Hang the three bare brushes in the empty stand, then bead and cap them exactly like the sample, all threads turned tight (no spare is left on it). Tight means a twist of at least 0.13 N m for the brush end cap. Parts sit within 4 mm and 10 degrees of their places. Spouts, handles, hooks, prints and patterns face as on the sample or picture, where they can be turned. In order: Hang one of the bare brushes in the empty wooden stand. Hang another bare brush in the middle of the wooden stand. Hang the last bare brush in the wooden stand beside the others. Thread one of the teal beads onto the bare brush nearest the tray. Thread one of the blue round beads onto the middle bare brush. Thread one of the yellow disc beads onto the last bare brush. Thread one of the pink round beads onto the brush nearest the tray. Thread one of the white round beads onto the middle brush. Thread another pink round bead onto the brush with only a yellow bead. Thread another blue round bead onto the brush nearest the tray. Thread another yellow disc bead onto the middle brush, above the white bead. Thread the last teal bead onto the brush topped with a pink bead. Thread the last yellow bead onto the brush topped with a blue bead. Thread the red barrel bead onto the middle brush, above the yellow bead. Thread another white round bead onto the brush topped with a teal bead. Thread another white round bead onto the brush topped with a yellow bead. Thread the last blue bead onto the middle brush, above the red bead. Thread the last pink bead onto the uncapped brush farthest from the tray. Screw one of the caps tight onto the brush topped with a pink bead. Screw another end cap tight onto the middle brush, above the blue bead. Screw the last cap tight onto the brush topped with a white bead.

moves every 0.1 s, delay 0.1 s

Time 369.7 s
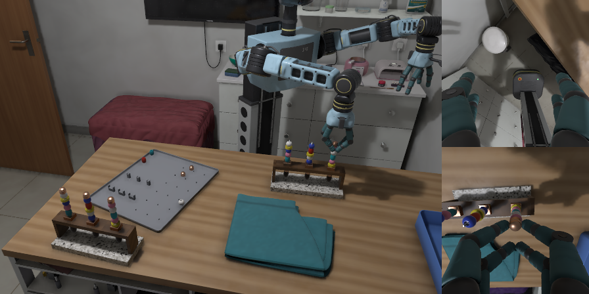C531 R593654503500600500598500481017t518483630i519517631m481509628r481491628e534599552 L682630572500600500416500445112t519566631i519434631m481434631r481566631e678595647

R508499503500450500500t500500499
R510499504500436500500t501500500m500505501r500495501
R510499505500428500500t500499501m500507502r500493502
R509499507500424500500m500507502r500493502
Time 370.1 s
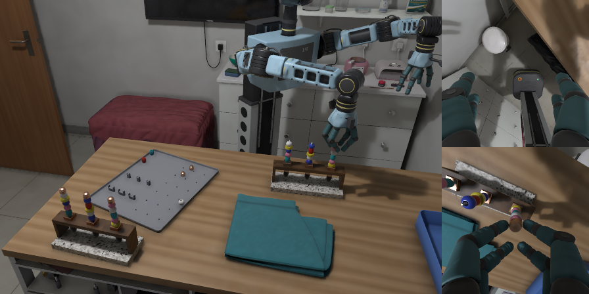C531 R596654503500600500592500540019t518483630i519518631m481513629r481487629e536601552 L682630572500600500416500445112t519566631i519434631m481434631r481566631e678595647

R508500510500423500500i500501500m500505502r500495502
R507500511500422499500m500503501r500497501
R505499513500422499500m500502501r500498501
R502499513500422499500e496500500
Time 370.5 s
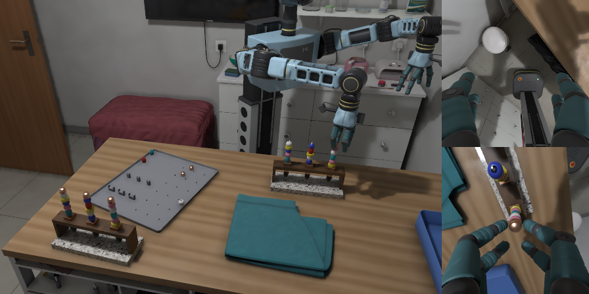C531 R598654505500600500542500591021t518482631i519519631m481517631r481483631e537602552 L682630572500600500416500445112t519566631i519434631m481434631r481566631e678595647

R499499513500422500500
R496499513500422500500m500501500r500499500
R494499512500422500500
R492499512500422500500
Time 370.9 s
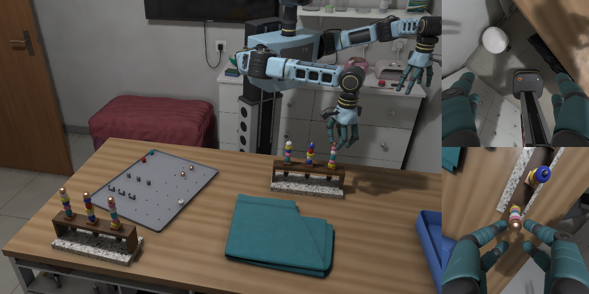C531 R598654510500600500451500587021t518482631i519519631m481519631r481482631e533602551 L682630572500600500416500445112t519566631i519434631m481434631r481566631e678595646

R490500510500422500500
R489500508500422500500
R488499505500422500500
R487499502501422500500e490503499
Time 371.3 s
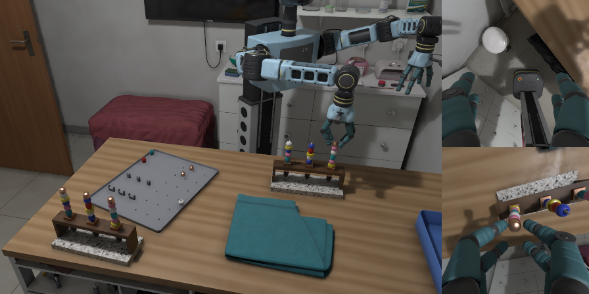C531 R595654512500600499402500522021t518482631i519519631m481519631r481481631e528603551 L682630572500600500416500445112t519566631i519434631m481434631r481566631e678595646

R487499500501422500500e492503499
R488500497500422500500e493503499
R489500495500422500500e496504499
R490500493500422500500
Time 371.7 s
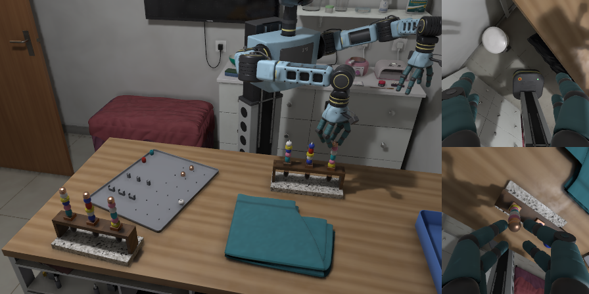C531 R592654511500600500413500451021t518482631i519519631m481519631r481481631e526604550 L682630572500600500416500445112t519566631i519434631m481434631r481566631e678595646

R492499492500422500500
R495499491500422500500
R497499490500422500500
R499500489500424500500
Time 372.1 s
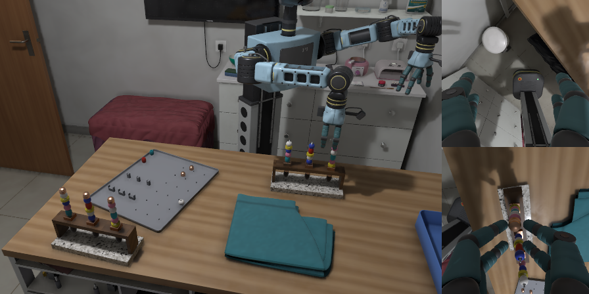C531 R589654508500600500489500401021t518482631i519519631m481519631r481481631e525606550 L682630572500600500416500445112t519566631i519434631m481434631r481566631e678595646

R501499490500433500500
R502500493500445500500
R502499496500463500500
R501499499
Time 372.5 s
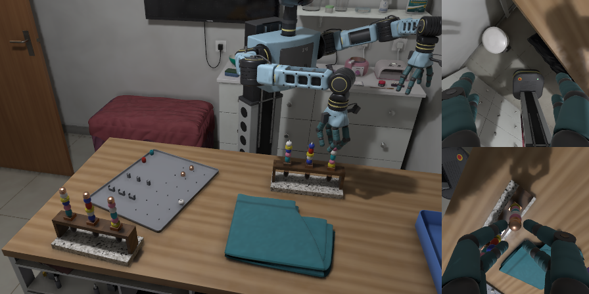C531 R590654505500600500547500412021t518482631i519519631m481519631r481481631e527607550 L682630572500600500416500445112t519566631i519434631m481434631r481566631e678595646

hold
hold
hold
hold
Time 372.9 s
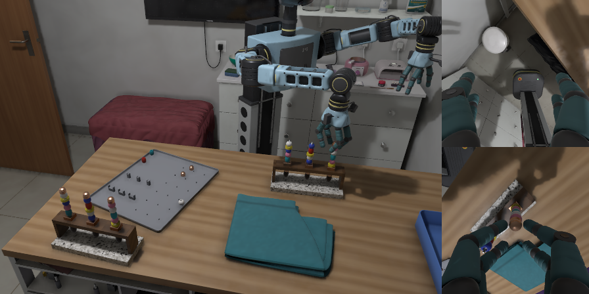C531 R590654505500600500557500418021t518482631i519519631m481519631r481481631e528607550 L682630572500600500416500445112t519566631i519434631m481434631r481566631e678595646

Rt500505500i500496500m500495500r500505500
R499499501500501500500
Rt500505500i500496500m500495500r500505500
Ri500496500m500495500r500505500
R499500502500502500500t501506497i500492497m500493497r500507497
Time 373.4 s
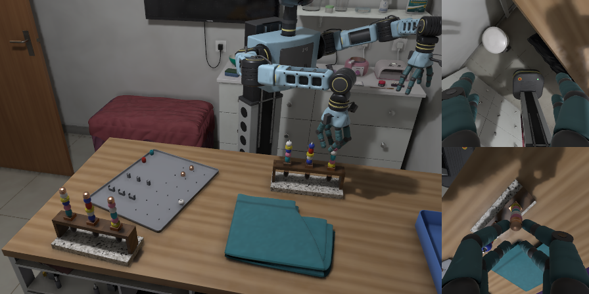C531 R590654505500600500556500417014t518486632i519516631m481513631r481487631e528607550 L682630572500600500416500445112t519566631i519434631m481434631r481566631e678595646

R499500502500505500500t501517492i500475488m500477488r500523488
R498500504500518500500t500526485i500462475m500466476r500534476
R498499506500532500500t500528483i500459470m500468475r500532475e498496501
R497499508500542500500t500528483i500459470m500468475r500531475
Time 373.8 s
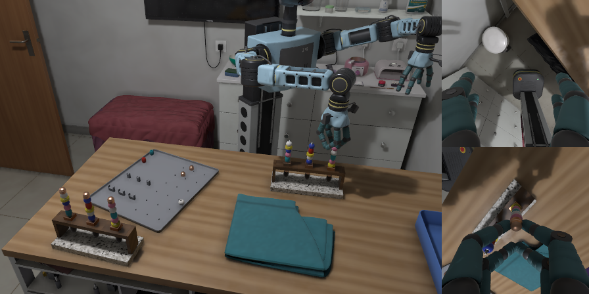C531 R590654505500600500543500410010t518489630i519514631m481505627r481495627e527607550 L682630572500600500416500445112t519566631i519434631m481434631r481566631e678595646

R498499509500547500500
R498499510500547500500
R499499510500547500500
R500499509500546500500
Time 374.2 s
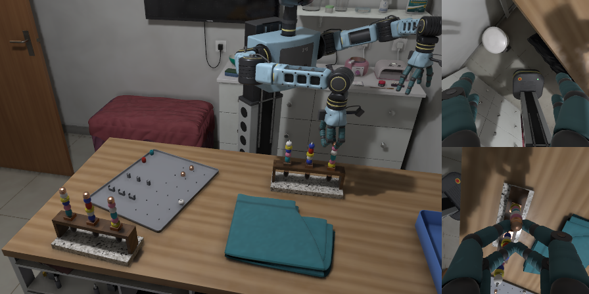C531 R589654507500600500501500400010t519489630i519514631m481505627r481495627e526606550 L682630572500600500416500445112t519566631i519434631m481434631r481566631e678595646

R502499509500545500500
R503499508500545500500
R503499508500545500500
R504499507500545500500
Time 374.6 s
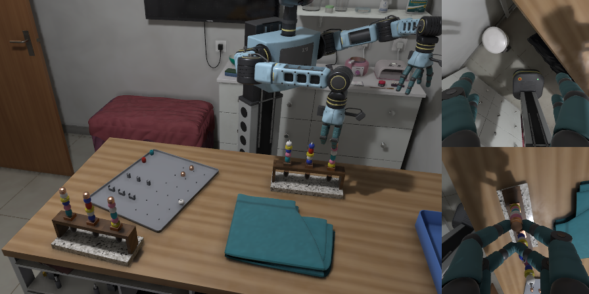C531 R590654510500600500448500414010t519489630i519514631m481505627r481495627e524606550 L682630572500600500416500445112t519566631i519434631m481434631r481566631e678595646

R504499507500545500500
R505499506500545500500e506495501
R506499506500545500500
R506499505500545500500t500527484i501458469
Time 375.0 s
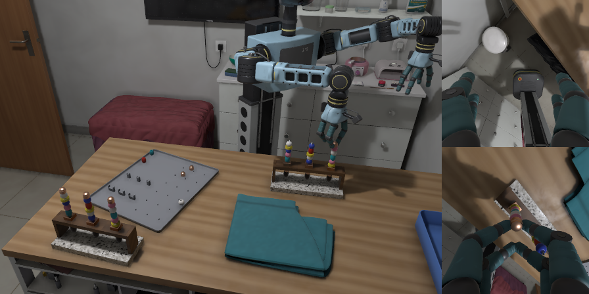C531 R592654511500600500414500448010t519489630i519514631m481505627r481495627e525604550 L682630572500600500416500445112t519566631i519434631m481434631r481566631e678595646

R506499504499545500500
R506499503499545500500
R507499502500545500500
R507499501500545500500
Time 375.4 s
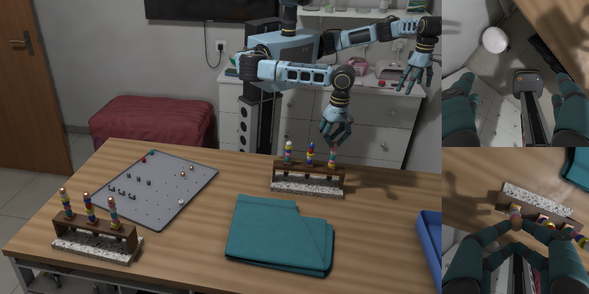C531 R594654512500600500400500494010t519489630i519514631m481505627r481495627e527604550 L682630572500600500416500445112t519566631i519434631m481434631r481566631e678595646

R507499500500545500500
R506499500500545500500
R506499499500545500500
R506499498500545500500
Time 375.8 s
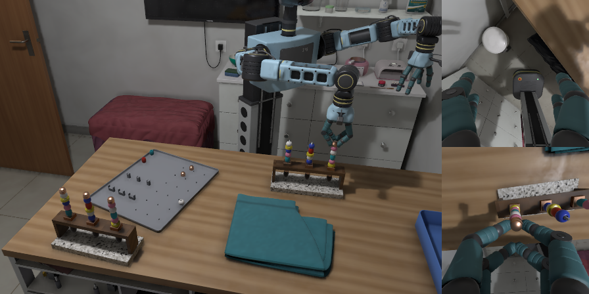C531 R596654512500600500407500536010t519489630i519514631m481505627r481495627e529603551 L682630572500600500416500445112t519566631i519434631m481434631r481566631e678595646

R505499497499545500500
R505499496499545500500e512496502
R504499496499545500500
R504499496500545500500
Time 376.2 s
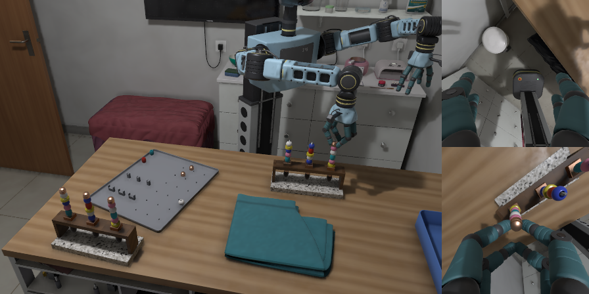C531 R598654510500600500439500579010t519489630i519514631m481505627r481495627e532602551 L682630572500600500416500445112t519566631i519434631m481434631r481566631e678595646

R503499495500545500500
R502499494500545500500
R501499494500545500500i501458468
R500499494500545500500
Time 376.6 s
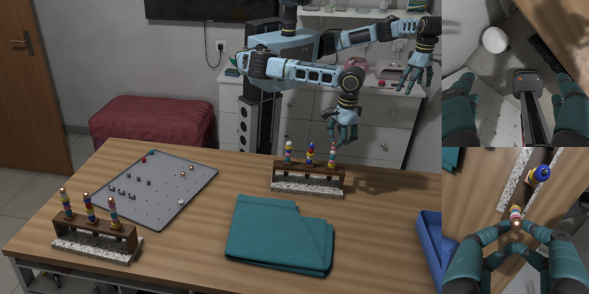C531 R599654508500600500477500597010t519489630i519514631m481505627r481495627e534602551 L682630572500600500416500445112t519566631i519434631m481434631r481566631e678595646

R499499494499544500500
R498499494499544500500
R497499494499545500500
R496499495500545500500
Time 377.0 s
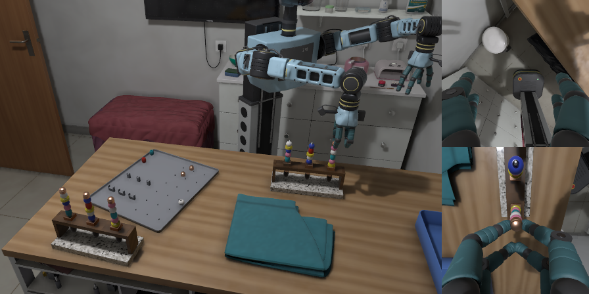C531 R599654506500600500525500597010t519489630i519514631m481505627r481495627e536602552 L682630572500600500416500445112t519566631i519434631m481434631r481566631e678595646

R496499495500545500500
R495499496500545500500
R494499496500545500500i501458468
R494499497500545501500t500527485i501458468
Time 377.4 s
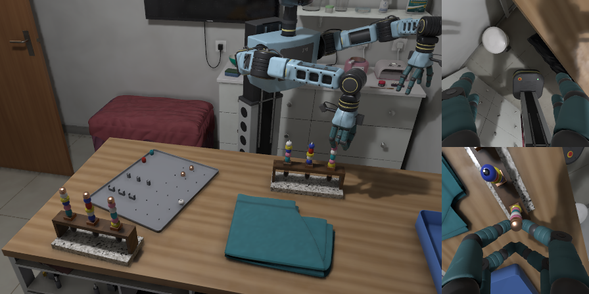C531 R597654504500600500572500570010t519489630i519514631m481505627r481495627e537602552 L682630572500600500416500445112t519566631i519434631m481434631r481566631e678595646

R493499498500545501500i501458468
R493499498500545501500i501458468e501497502
R492499499500545500500i501458468e499495501
R492499500500545500500i501458468
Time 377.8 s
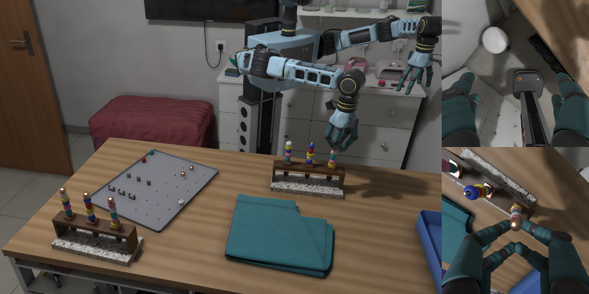C531 R596654503500600500594500534010t518488630i519514630m481505627r481495627e536601552 L682630572500600500416500445112t519566631i519434631m481434631r481566631e678595646

R492499501500544500500i501458468
R493499502500539500500i502459468
R494499502500531500500t500527484i502459468
R496499502500521500500i502459468
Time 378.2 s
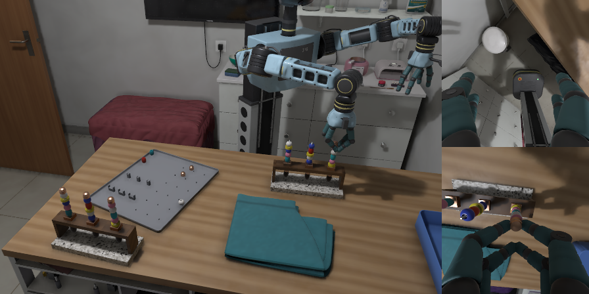C531 R593654503500600500599500485010t518488630i519514630m481505627r481495627e534599552 L682630572500600500416500445112t519566631i519434631m481434631r481566631e678595646

Ri502459468
Ri502459468
Ri502459468
Ri502459468
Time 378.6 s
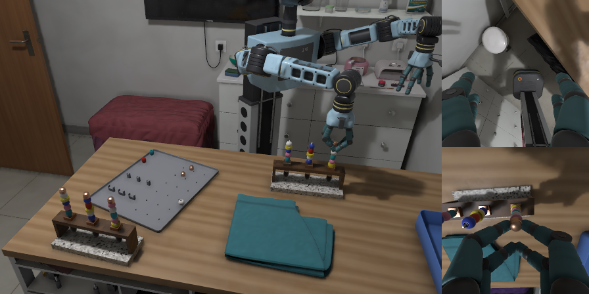C531 R593654503500600501597500475010t518488630i519514630m481505627r481495627e534599552 L682630572500600500416500445112t519566631i519434631m481434631r481566631e678595646

Ri502459468
Rt500521489i502466478m500475483r500525483
Rt500507497i501487495m500491495r500509495
R499499502500499500500t500499500i500501500m500501500r500499500
Rt500497500i500503500m500503500r500497500
Rt500497500i500504500m500503500r500496500
R499499501499498500500
R500499501499495500500i500501500m500503500r500497500
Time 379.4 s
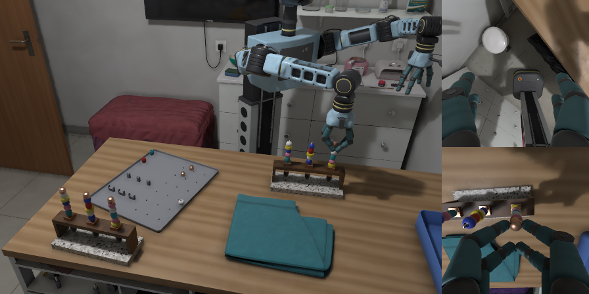C531 R593654503500600501597500476017t518484630i519518631m481508628r481491628e533599552 L682630572500600500416500445112t519566631i519434631m481434631r481566631e678595646

R502500501500483500500t500498500m500506502r500494502
R505500501500468500500m500508502r500493502
R508500502500450500500m500507502r500494502
R510499503500436500500t500499501m500505502r500495502
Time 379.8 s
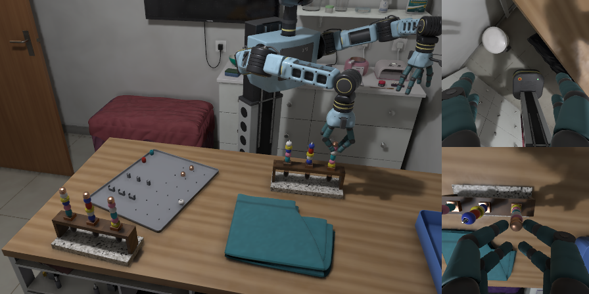C531 R594654503500600500600500497020t518482630i519518631m481514629r481485629e535600552 L682630572500600500416500445112t519566631i519434631m481434631r481566631e678595646

R510499506500428500500
R510499508500424500500m500502501
R508500510500423500500
R507500511500423500500
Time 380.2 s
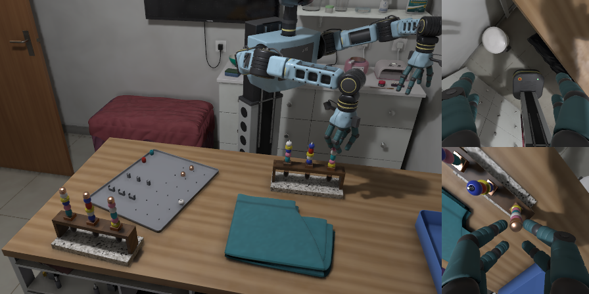C531 R597654504500600500575500566021t518482631i519518631m481518631r481482631e537602552 L682630572500600500416500445112t519566631i519434631m481434631r481566631e678595646

R504499512500423500500
R502499513500423500500
R499499514500422500500e493500499
R496500513500422500500e491500499
